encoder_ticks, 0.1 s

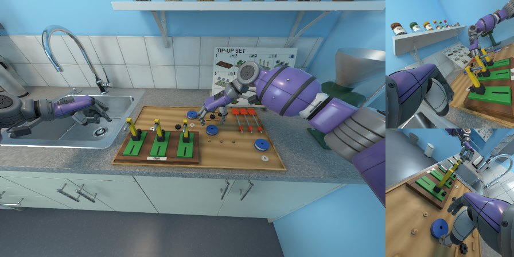R joints 101 31 -73 73 101 -70 -54, 578 -66 66, 7 -2 -100, 2 100 -2, 63, tips 15 8 124, 24 86 125, 7 86 125, -10 40 66. L joints 47 75 -22 91 132 -49 -59, 520 333 114, 28 -41 -87, -62 61 -49, 0, tips 21 -44 80, 17 -48 125, 6 -43 74, -10 -40 66. Torso joints 444. Base. Head 2 44. Camera 163 3 422, 72 3 -69, 4 -100 0
3194,2395,1222,2873,3202,1246,1435,63,15,8,124,24,86,125,7,86,125,-10,40,66,2588,2900,1803,3082,3551,1489,1372,0,21,-44,80,17,-48,125,6,-43,74,-10,-40,66,444,0,0,2048,2071,2548

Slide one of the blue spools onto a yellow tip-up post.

3179,2372,1226,2802,3237,1223,1388,63,15,8,124,24,86,125,7,86,125,-10,40,66,2588,2900,1804,3081,3551,1488,1371,0,22,-44,80,17,-48,125,6,-43,75,-10,-40,66,445,0,0,2048,2071,2548
